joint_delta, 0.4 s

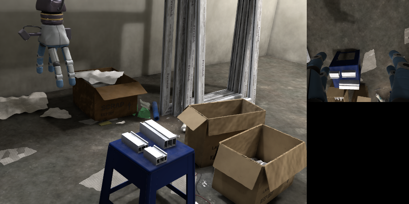R joints -14 30 125 0 26 -76, 742 104 579, 0 0 -100, 0 100 0, 126, tips 18 -74 147, 18 74 147, -18 74 147, -18 -74 147. Torso joints 123. Camera 406 -726 854, 61 70 -37, 77 -64 7

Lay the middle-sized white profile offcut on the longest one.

R507511487506503519490t500509500i500491500m500491500r500509500
